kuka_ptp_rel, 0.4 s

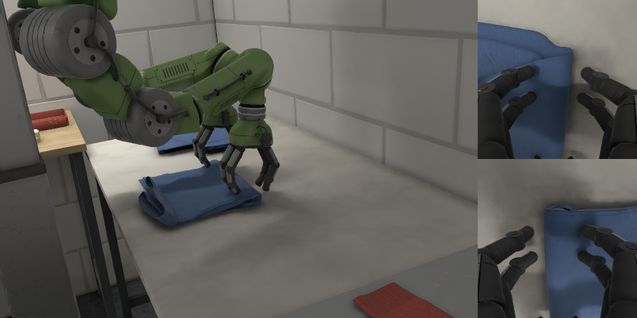R joints -23 -31 57 74 132 138 -24, 344 -69 36, -15 1 -99, -99 7 15, 53, tips 18 -35 147, 18 34 147, -18 35 147, -18 -35 147. L joints -13 -32 59 73 128 139 -44, 362 130 37, -15 1 -99, 99 -7 -15, 54, tips 18 35 147, 18 -35 147, -18 -35 147, -18 35 147. Torso joints 759. Base. Camera -105 -977 452, 41 85 -33, 88 -46 -9

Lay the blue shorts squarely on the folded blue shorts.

R: PTP_REL {A1 0.01, A2 1.50, A3 -3.09, A4 -0.24, A5 2.28, A6 -3.33, A7 2.18}
R: GRIP(53.9)
L: PTP_REL {A1 -0.29, A2 1.63, A3 -3.40, A4 -0.06, A5 2.45, A6 -3.41, A7 2.67}
L: GRIP(54.4)
